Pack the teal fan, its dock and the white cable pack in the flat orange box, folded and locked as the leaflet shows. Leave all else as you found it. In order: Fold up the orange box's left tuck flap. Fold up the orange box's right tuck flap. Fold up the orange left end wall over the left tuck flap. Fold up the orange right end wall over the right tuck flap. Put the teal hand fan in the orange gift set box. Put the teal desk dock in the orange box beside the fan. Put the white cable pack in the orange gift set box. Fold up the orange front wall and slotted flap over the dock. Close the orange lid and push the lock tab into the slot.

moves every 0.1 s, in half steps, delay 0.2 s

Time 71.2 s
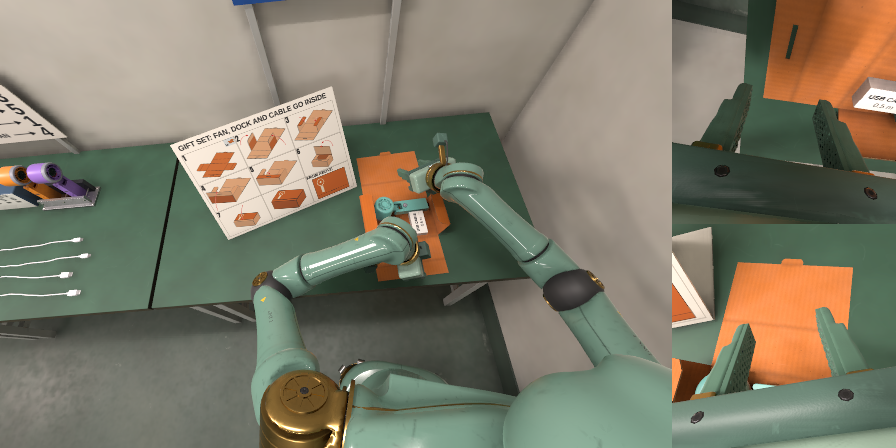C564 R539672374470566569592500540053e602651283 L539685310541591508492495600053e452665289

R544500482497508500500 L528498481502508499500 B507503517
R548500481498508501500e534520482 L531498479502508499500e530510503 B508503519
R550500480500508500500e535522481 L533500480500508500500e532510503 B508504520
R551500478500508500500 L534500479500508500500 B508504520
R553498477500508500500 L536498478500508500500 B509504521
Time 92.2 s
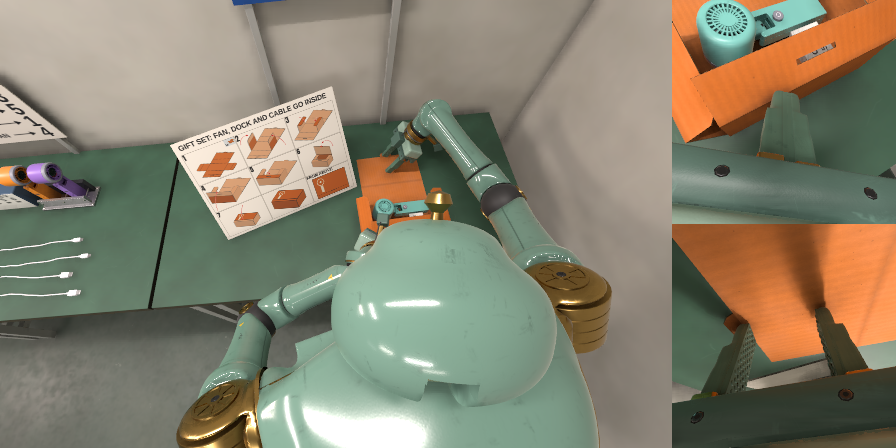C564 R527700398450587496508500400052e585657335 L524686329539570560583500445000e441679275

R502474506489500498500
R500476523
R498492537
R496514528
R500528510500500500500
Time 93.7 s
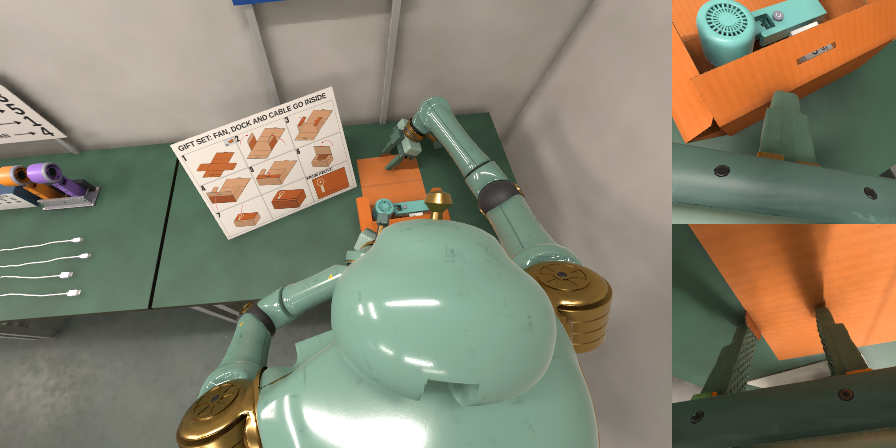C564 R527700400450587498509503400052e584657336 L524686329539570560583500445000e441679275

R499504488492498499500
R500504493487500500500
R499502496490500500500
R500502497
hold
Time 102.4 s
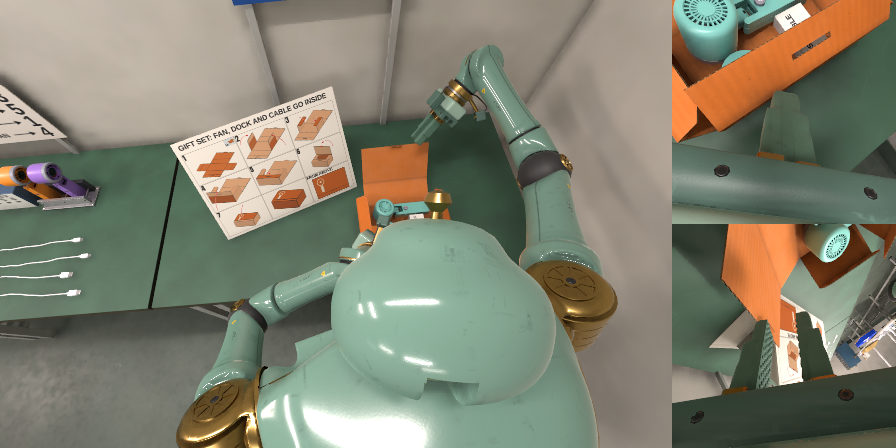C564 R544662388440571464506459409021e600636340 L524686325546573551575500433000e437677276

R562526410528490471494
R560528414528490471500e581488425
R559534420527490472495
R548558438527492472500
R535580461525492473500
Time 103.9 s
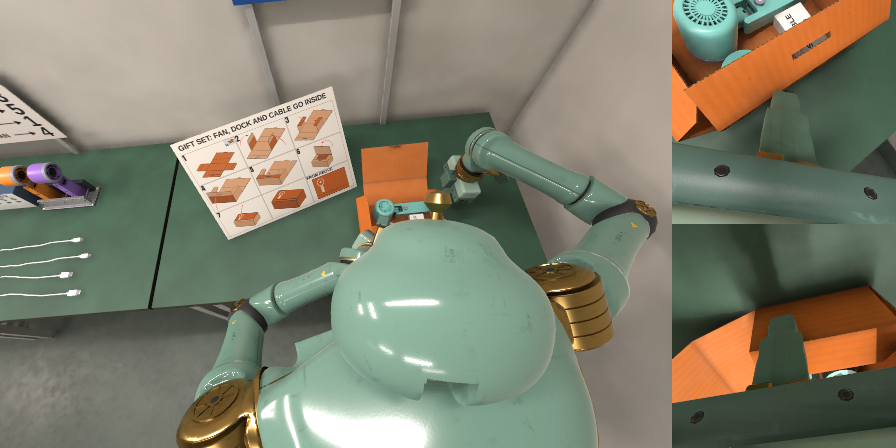C564 R562686356479598498508500400000e631640314 L524686325546573551575500433000e437677276

R398464512490498497500
R384488513490498497500
R380498508489500496500
R379500506492500496500e388514565
R378500495493500498500e390512551
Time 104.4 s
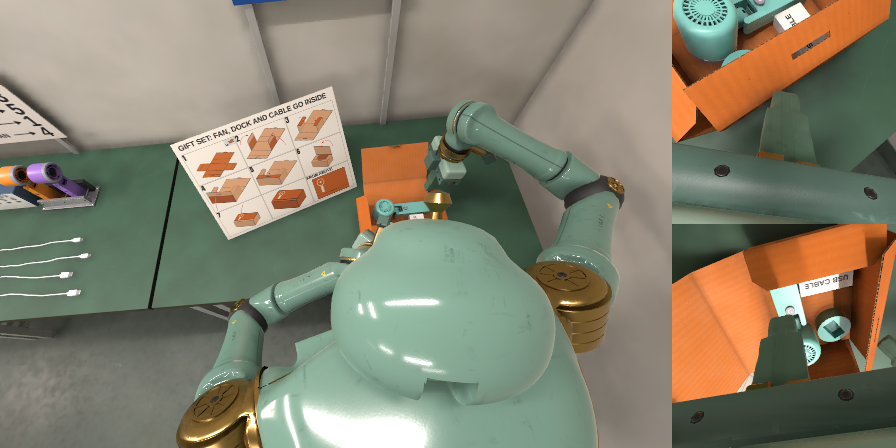C564 R545673358481598492508493401000e616640329 L524686325546573551575500433000e437677276

R388500485493500498500e401506538
R432500486
R477500493
R499500498500502503500
hold
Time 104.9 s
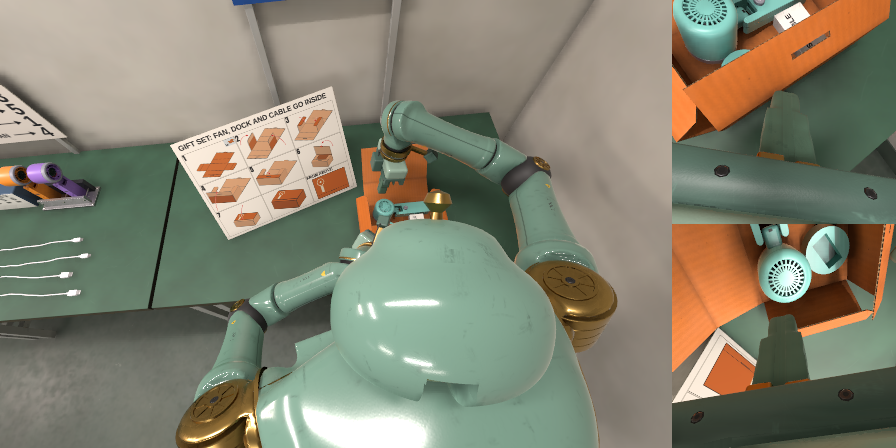C564 R517673356485598485508486401000e590641342 L524686325546573551574500433000e437677276

R492500499
R450500488
R407504477
R395522477
R409546479e417538493
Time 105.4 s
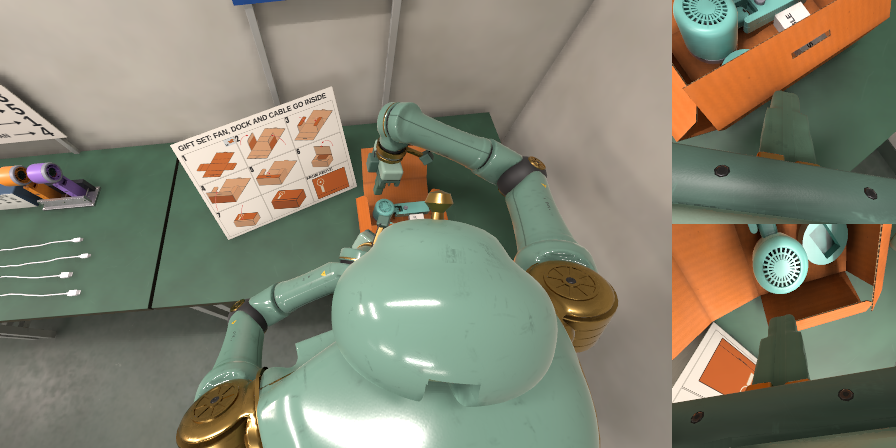C564 R512673355484597485507486401000e587642342 L524687325545573551575500433000e437677276

R446572486e447560477
R485584494501500502500
R521558501
R544522502
R550500502
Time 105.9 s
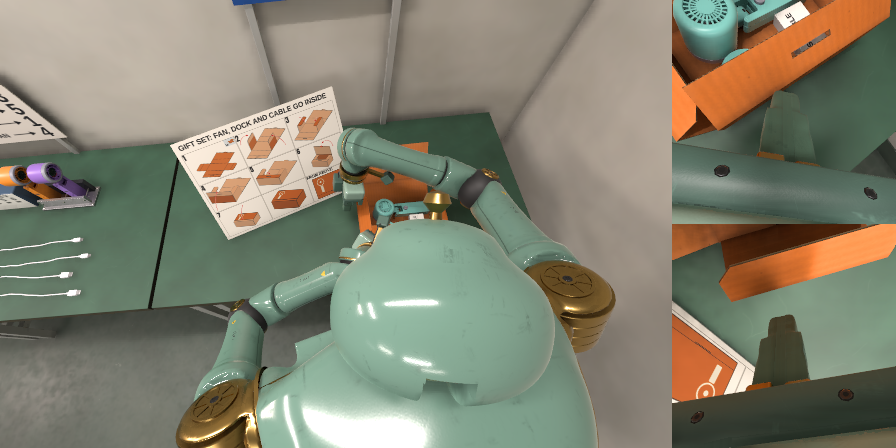C564 R494687351484598484508485401000e570652340 L524687325546573551575500433000e437677276

R538490501
R500464500
R470434500
R482414506497502502500e482448526
R519412518493502508500
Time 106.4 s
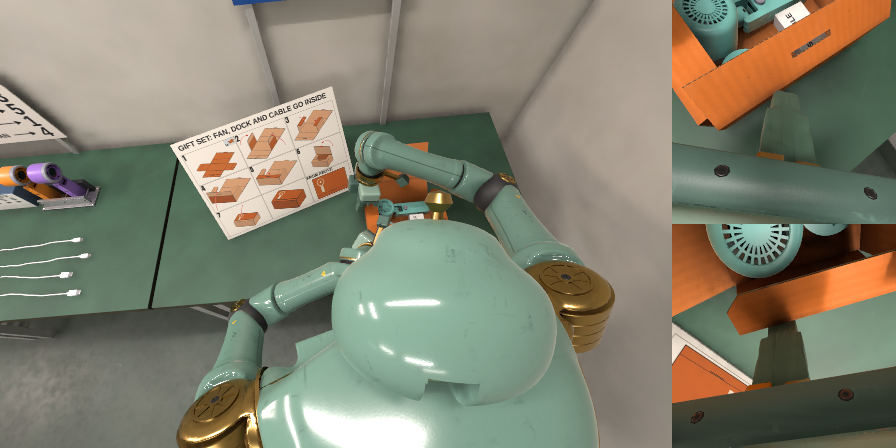C564 R502686351483597485508486401000e578651340 L524687325545573551575500433000e437677276

R552432536486506518500
R572456551482508526510
R578470559479510529508
R579472561479510529510e563506480
R580472562480510530500e553504480
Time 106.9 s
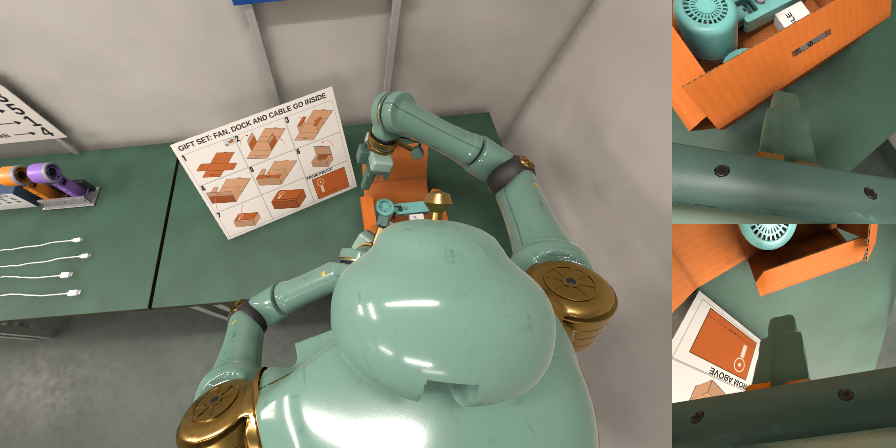C564 R509667359471593478506479402008e586642342 L524687325546573551575500433000e437677276

R580474562480510530513e542496486
R576480567479510529500e525490493
R569488574481510527504
R556500573487508520500
R540508565491504512500
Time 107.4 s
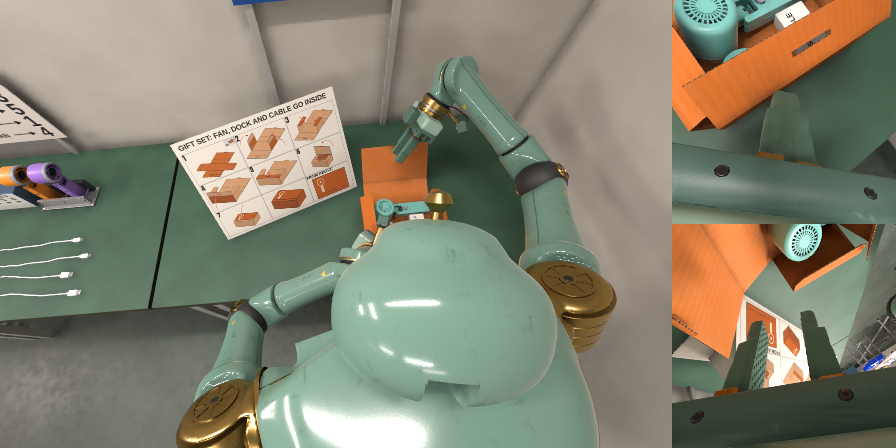C564 R530660376445576464506461408029e599641339 L524687325545573551575500433000e437677276

R519508538496502505500
hold
hold
hold
hold
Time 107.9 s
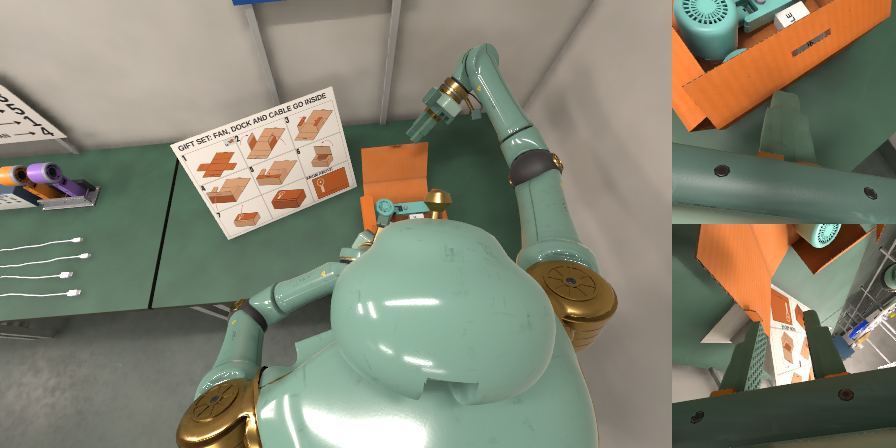C564 R539661389436566461507454411033e594637342 L524687325546573551575500433000e437677276

hold
hold
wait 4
R502516513503502500500
R505532526
R503538530503502500500
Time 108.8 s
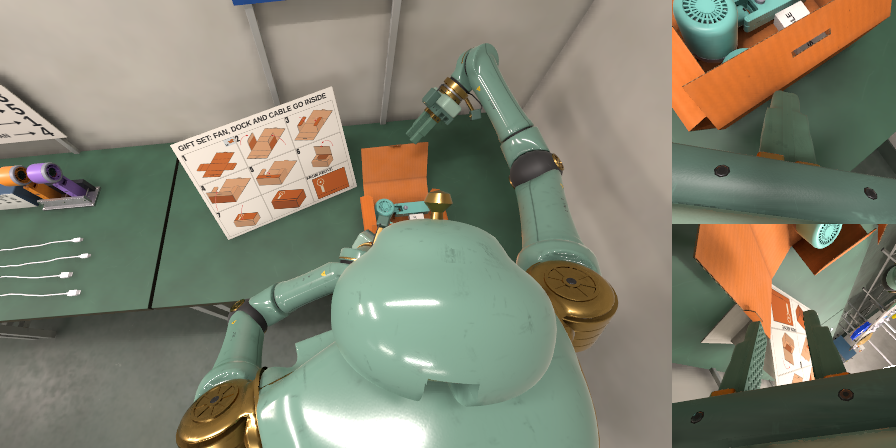C564 R539662389436567462507455411033e594637342 L524687325546573551575500433000e437677276

R502540526506502501500
R503546500
R502548476502500499467
R503530478
R503510490
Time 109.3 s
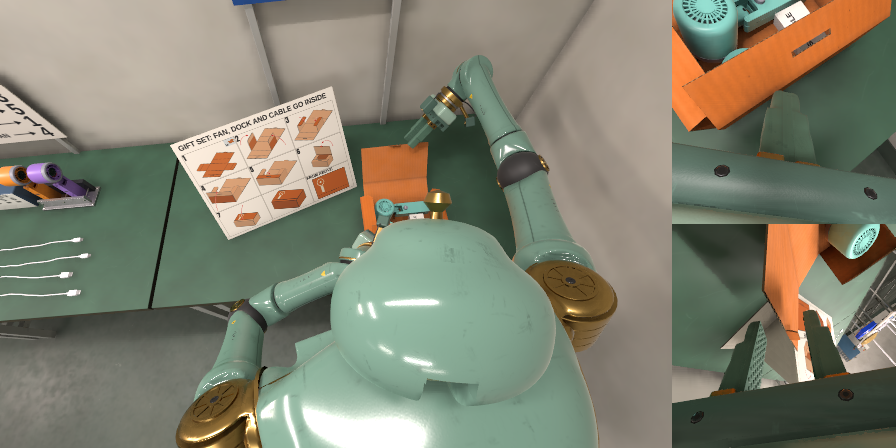C564 R540673393435567464506457410032e589639343 L524687325546573551575500433000e437677276

hold
R499498496503500500500
R502484476514500502500
R502468453527500502500
R503468435542498503500e588544433
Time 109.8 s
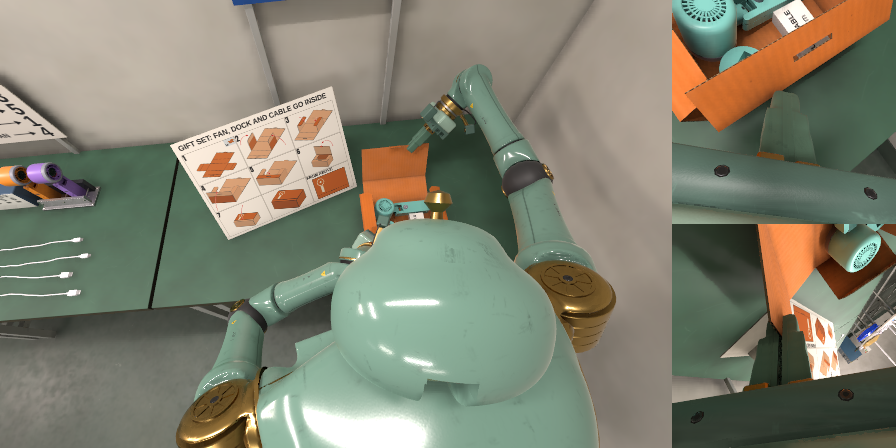C564 R540675391435568466505460409001e592644340 L524687325546573551575500433000e437677276

R501474426551498504500e582546423
R500480424558496504500e576544415
R501486422562496503500e564548406
R498494418564496504500e547558394
R497500417566496505500e526570379
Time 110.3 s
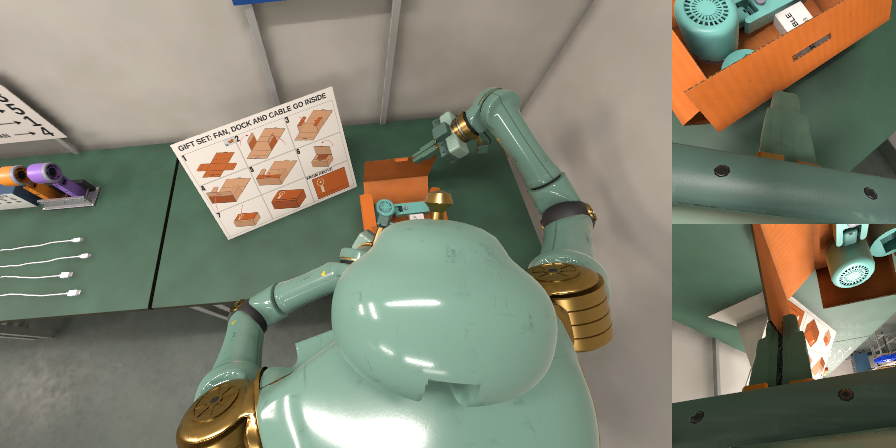C564 R541667375433574502505508400001e614654322 L524687325546573551575500433000e437677276

R499506420548496504515e511560389
R500512427508496501500e515520433
R500514437473498498521e529478483
R503516438452498496500e540450513
R506516435439498496516e541438524
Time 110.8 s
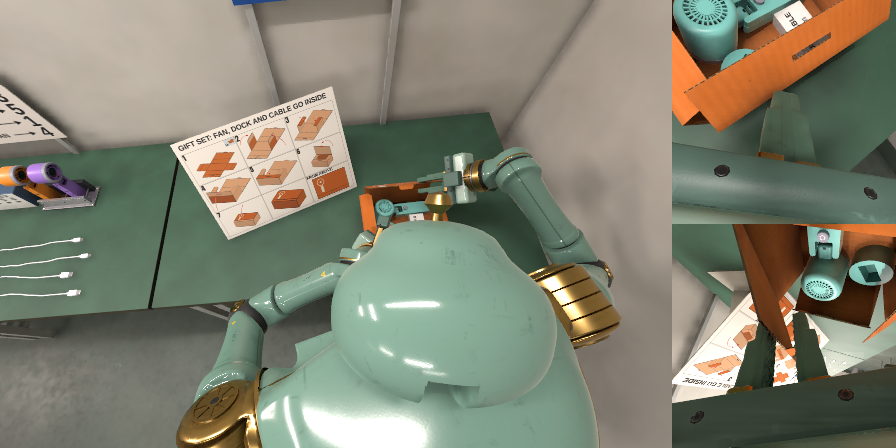C564 R542668355431567528505543410030e622668295 L524687325546573551575500433000e437677276

R506514435432500496500e537436529
R505512441429500496500e527442532
R505512454429500496500e512454536
R505508471445498497500e502472529
R503504488472498499500
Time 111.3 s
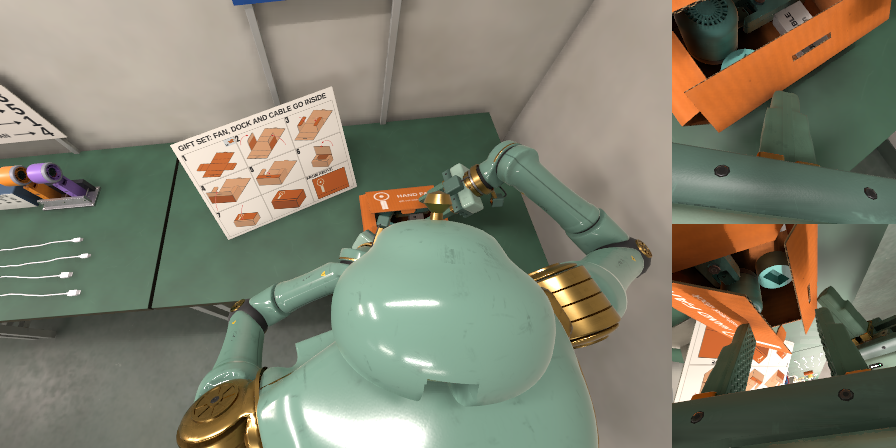C564 R543671338434574487506488401052e632654300 L524687325546573551575500433000e437677276

R502500496492500499500
hold
hold
R498494501
R498488501 L501502502
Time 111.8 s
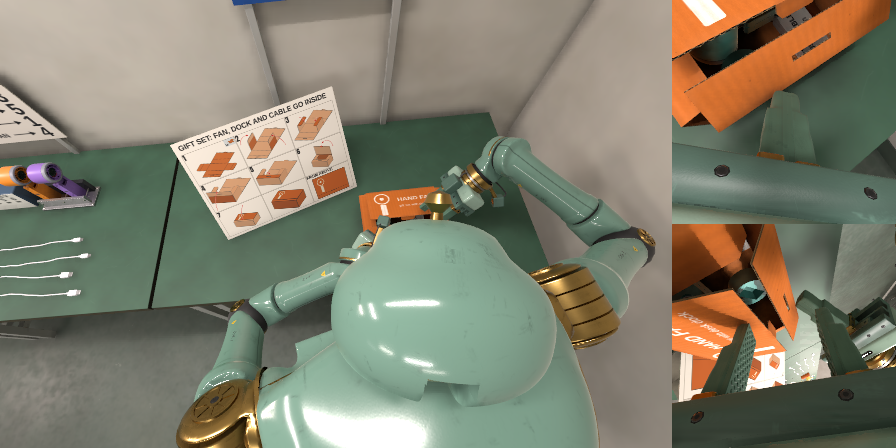C564 R544672336435571473506469405052e632650304 L524687325546573551575500433000e437677276

R498490501 L500502507
R500496500 L500502513
R500498500 L501502514
L500502513
L500502510
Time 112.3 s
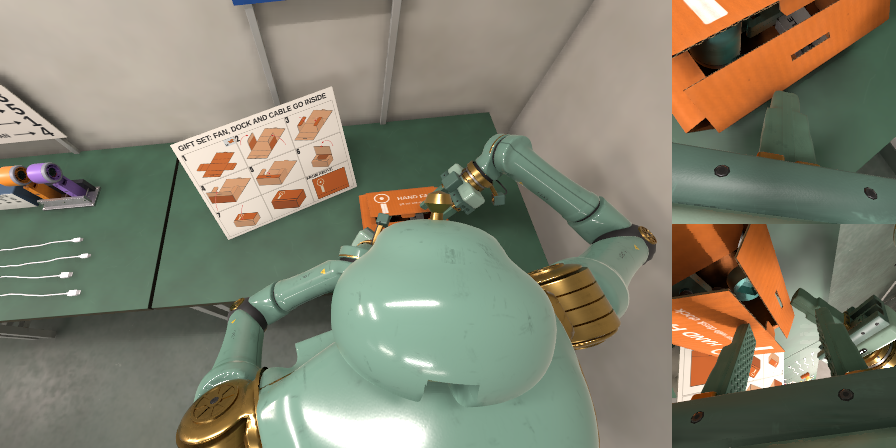C564 R544670336435571473506469405052e632649305 L524686327546573551575500433000e437676277

hold
hold
hold
R501510494 L501502504
R502522489
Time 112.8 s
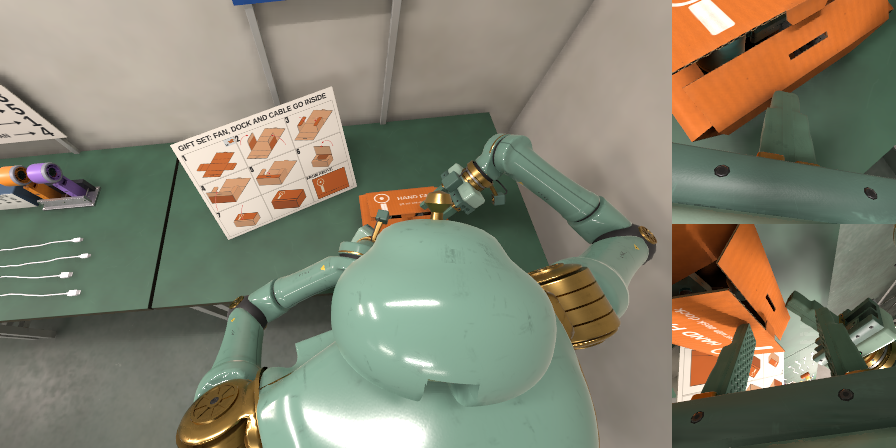C564 R543670336435571473506469405052e632649305 L523686328546573551575500433000e437675278

R502524489
R501520492
R501518494
R499518496
R499518496
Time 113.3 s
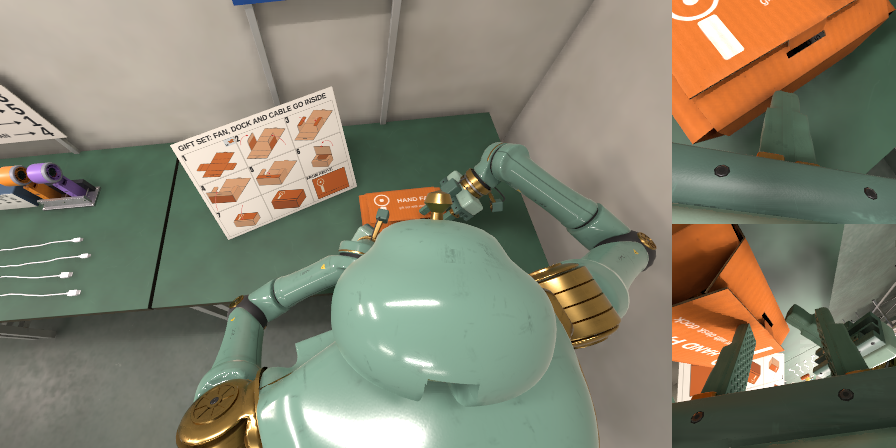C564 R544675334435571473506470405052e632651302 L523686328546573551575500433000e437675278

R499516498 L500502503e504504495
R499514498 L501500504
R499512498 L501500504
R499510498
R499510498 L501500504
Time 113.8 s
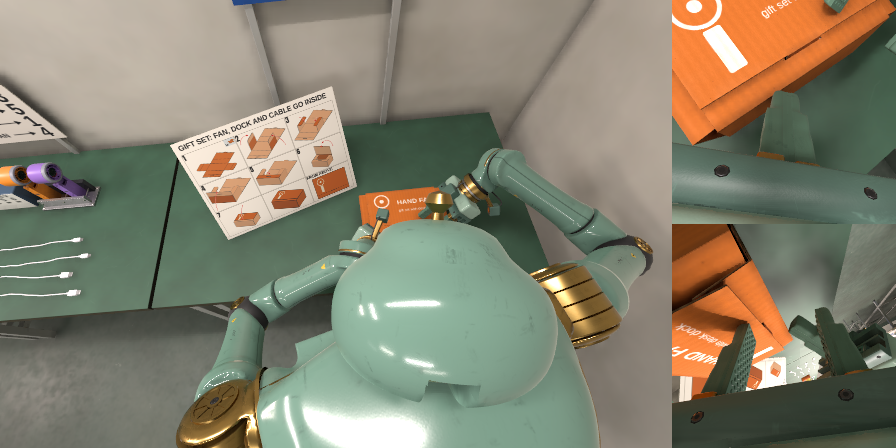C564 R544679333435571474506470405052e632653300 L523686329545573551575500433000e437676278

hold
hold
R499506498497500500500
L501500504
hold
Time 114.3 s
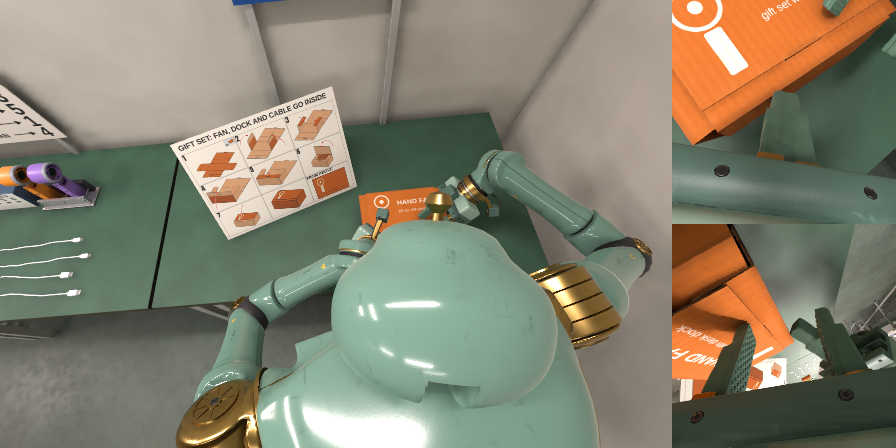C564 R544680333435571474506470405052e632654300 L523686329546573551575500433000e437676278

R503500500500500500500 L494500502500498500500
R526482511507500500500e513486490 L463502485502484499500
R552466526514500499500e525470483 L428506472502470499500
R566474538520498500500e525474476 L407504477502464499500
R574498547521498501500e514492472 L400506501500462500500
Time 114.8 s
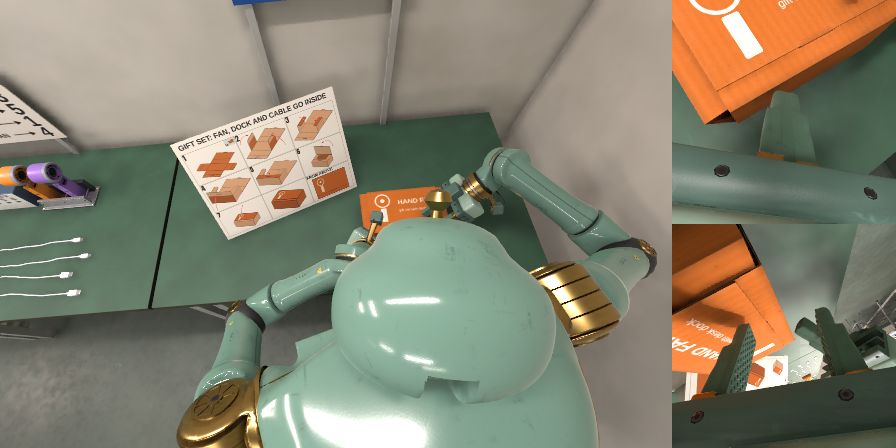C564 R548678336434572477505474404052e633653298 L518687327542573554579500439000e435677276

R577514555521500501500e505508471 L411510532500462500500
R570522552521500501500e499518476 L435510560500462500500
R543546537521500501500e483542475 L466508581500462500500
R516566521520500500500e471558472 L491506587500464500500
R502548509 L502502559503478500500
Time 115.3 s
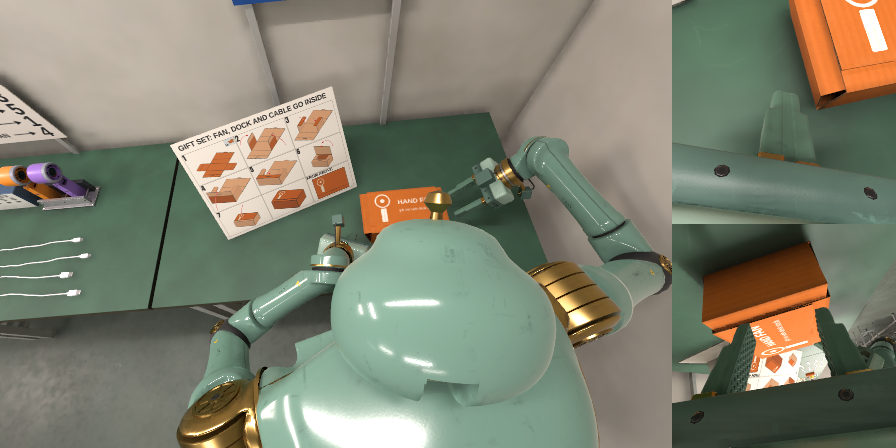C564 R566679348433574490506493400052e636652291 L497689334522572566595499469000e427679266

R500518503504500499500 L503500520503492500500
hold
hold
L500498500
hold
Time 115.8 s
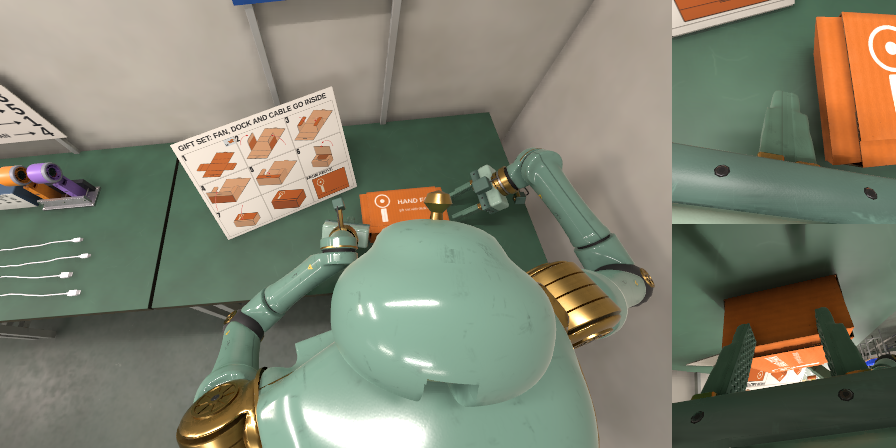C564 R567688350433574495506500400052e632660287 L496690344512572569598500482000e434679271

R492498499 L510498500
R478498501 L531498504
R470500503 L539498505
R468500501 L534500505
R476498498 L526498501
R485498497 L517498499
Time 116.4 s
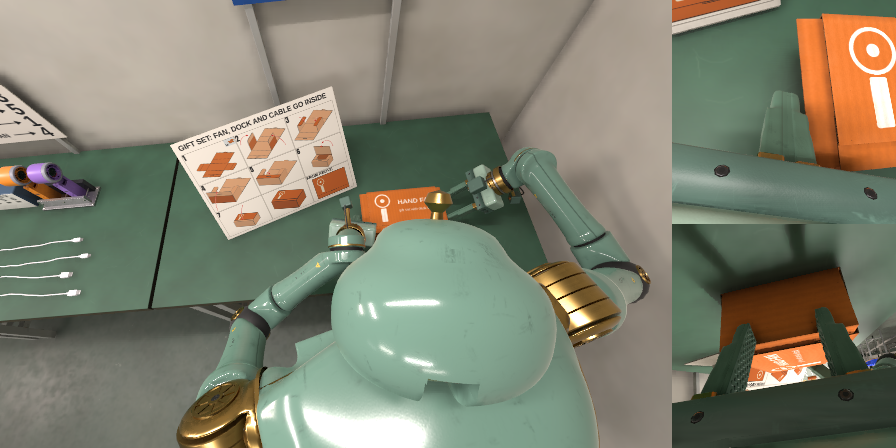C564 R563688350433574495506499400052e631660289 L501690345512572569598500482000e438679273

R492498499 L510498500
R496500501500502500500 L504500499
hold
hold
hold
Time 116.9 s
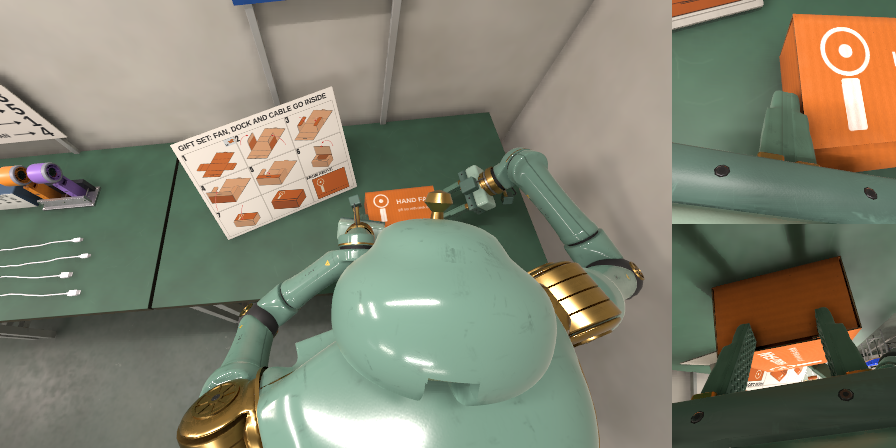C564 R559688350433574496506500400052e630661291 L506690345512572569598500482000e442679274

R517498499 L482500499
R533492500 L465494497
R538456501e522470496 L462470489
R538418504500500500536e532450509 L467446483500500500529
R530402510 L475432477
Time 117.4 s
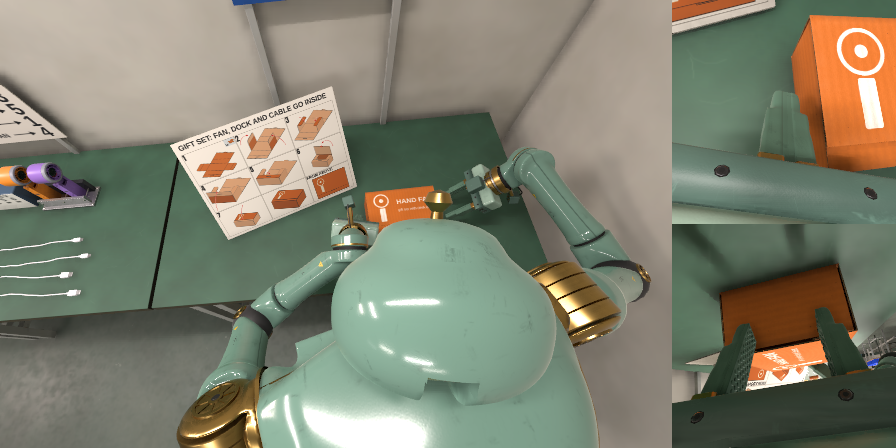C564 R564686350433574496505499400052e632660289 L501689344512572569598500482000e439679273

R518410517 L482430473498500501540
R507444512 L488434474498500501540
R502480503 L492444476500500500540
L496466485500500500518
L499486496
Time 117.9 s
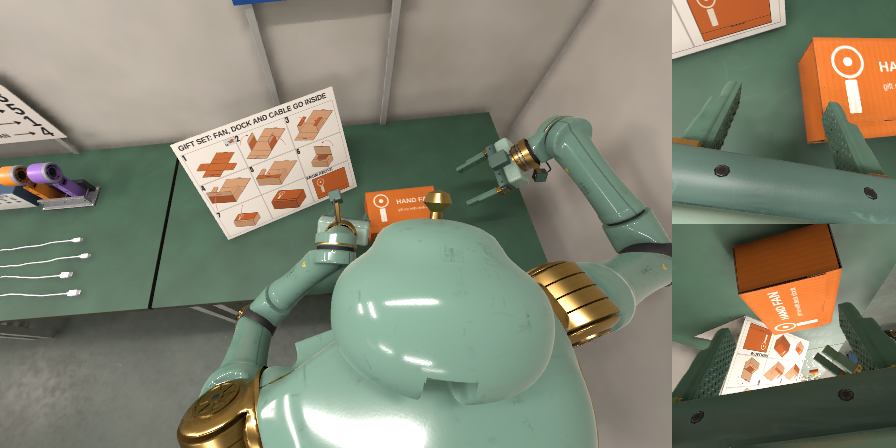C564 R569666353433575496505500400088e639646294 L496671338513572568598500482083e440679274

hold
hold
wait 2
L500500497
hold
hold
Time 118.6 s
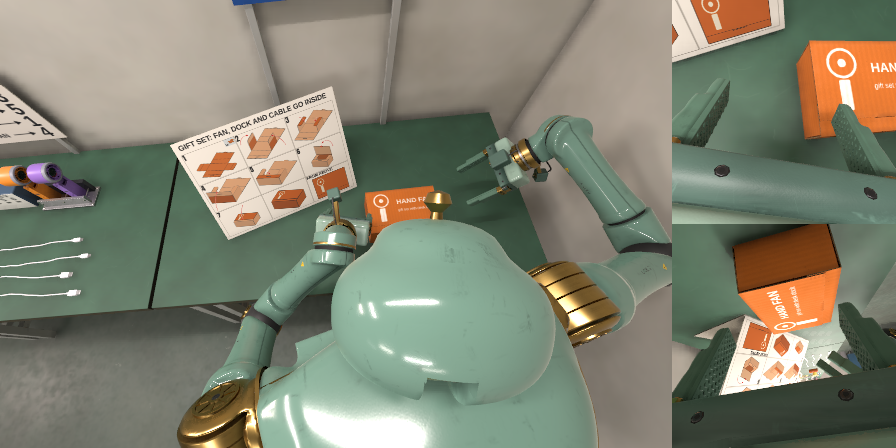C564 R569666353433574496505500400088e639646294 L496668337513572568598500482088e443679275

hold
hold
hold
hold
hold
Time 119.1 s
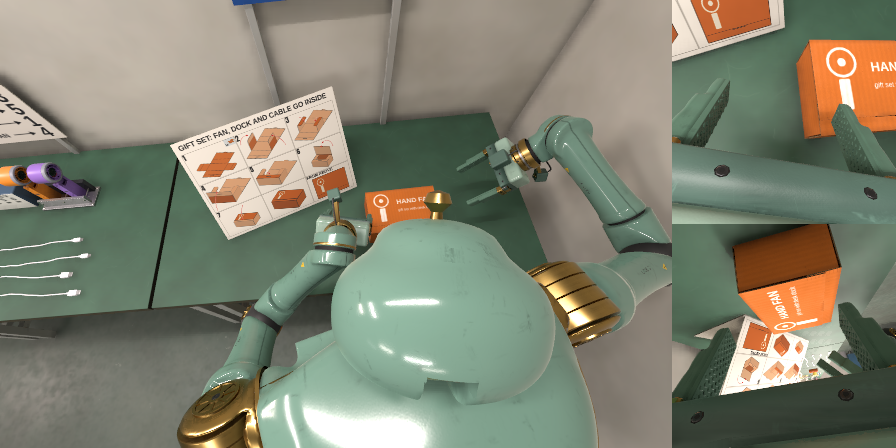C564 R569666353433574496505500400088e639646294 L496669337513572568598500482088e444680275

hold
hold
hold
hold
hold
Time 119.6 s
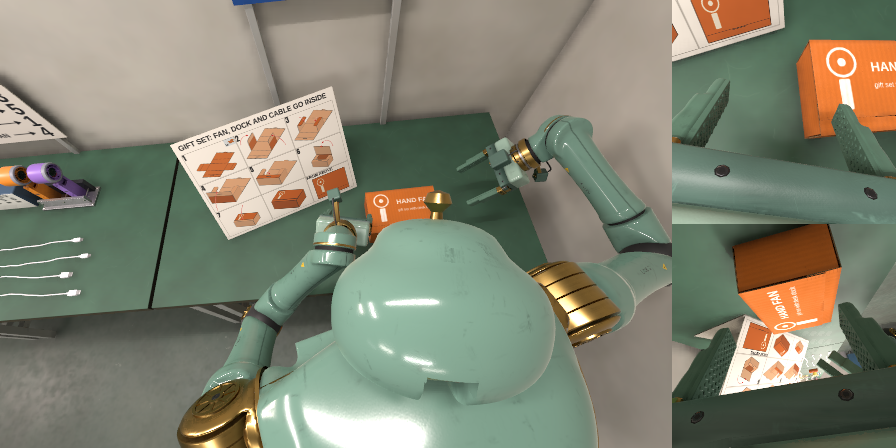C564 R569666353433574496505500400088e639646294 L496669337513572568598500482088e444680275

done
